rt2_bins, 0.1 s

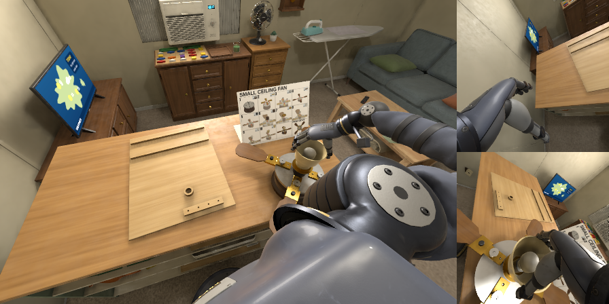R 237 -558 248, 0 0 -100, 87 49 0, 96, tips 15 -17 120, 21 109 122, 4 101 125, -12 100 122, -28 100 105. L 379 331 484, 0 0 -100, -100 0 0, 96, tips 15 12 123, 21 -106 124, 4 -106 125, -13 -107 122, -28 -104 102. Base. Head -40 50. Camera 109 -49 760, 49 -41 -77, -64 -77 0

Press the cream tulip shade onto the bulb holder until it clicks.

0 128 129 128 128 128 128 11 128 128 128 128 128 128 128 128 128 128 128 128 128 128 128 128 128 128 128 128 128 0 128 128 128 128 128 128 128 128 128 128 128 128 128 128 128 128 128 128 128 128
